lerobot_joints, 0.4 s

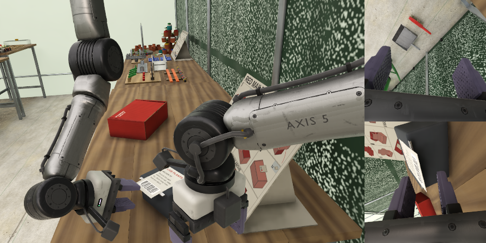R joints -2 -4 -23 57 31 -111 -57, 129 -49 886, -89 19 -43, 42 -8 -91, 34. L joints 14 47 -84 114 19 -69 -30, 180 201 952, 0 1 -100, -95 32 0, 90. Torso joints 681. Base. Camera 449 370 1277, -72 -57 -39, -61 79 -4
{"right_j1.pos": -2.3, "right_j2.pos": -4.3, "right_j3.pos": -22.7, "right_j4.pos": 56.7, "right_j5.pos": 30.8, "right_j6.pos": -111.1, "right_j7.pos": -57.0, "right_grip.pos": 36, "left_j1.pos": 14.3, "left_j2.pos": 46.8, "left_j3.pos": -84.5, "left_j4.pos": 113.5, "left_j5.pos": 19.5, "left_j6.pos": -69.3, "left_j7.pos": -29.9, "left_grip.pos": 96, "t1.pos": 681.0, "forward.pos": 0.0, "left.pos": 0.0, "turn_left.pos": 0.0}

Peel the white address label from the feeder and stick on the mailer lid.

{"right_j1.pos": -6.3, "right_j2.pos": -3.9, "right_j3.pos": -23.6, "right_j4.pos": 59.9, "right_j5.pos": 30.2, "right_j6.pos": -110.0, "right_j7.pos": -56.2, "right_grip.pos": 36, "left_j1.pos": 14.3, "left_j2.pos": 46.8, "left_j3.pos": -84.5, "left_j4.pos": 113.5, "left_j5.pos": 19.5, "left_j6.pos": -69.3, "left_j7.pos": -29.9, "left_grip.pos": 96, "t1.pos": 681.0, "forward.pos": -0.1, "left.pos": -0.1, "turn_left.pos": 0.0}
